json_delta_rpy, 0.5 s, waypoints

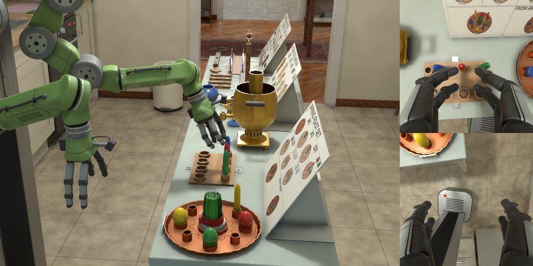R 312 -157 202, 4 6 -100, 14 -99 -5, 126, tips 18 -74 147, 18 74 147, -18 74 147, -18 -74 147. L 498 370 131, 43 6 -90, 15 -99 1, 30, tips 18 23 147, 18 -23 146, -18 -23 146, -18 23 146. Base. Camera 950 -1197 869, -29 87 -40, 95 31 0

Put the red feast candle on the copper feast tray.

{"right": {"position": {"x": 0.0, "y": -0.1, "z": 0.0}, "index": {"index_x": 0.0, "index_y": -0.1, "index_z": 0.0}, "middle": {"middle_x": 0.0, "middle_y": -0.1, "middle_z": 0.0}}, "left": {"position": {"x": 8.0, "y": 11.3, "z": -53.1}, "rotation": {"roll": 1.4, "pitch": -3.1, "yaw": 3.4}, "thumb": {"thumb_x": 0.0, "thumb_y": 0.5, "thumb_z": -0.1}, "index": {"index_x": 0.0, "index_y": 0.1, "index_z": 0.1}, "middle": {"middle_x": 0.0, "middle_y": 0.7, "middle_z": 0.3}, "ring": {"ring_x": 0.0, "ring_y": -0.5, "ring_z": 0.1}}, "base": {"forward": 0.1, "left": 0.0, "turn_left": 0.0}}
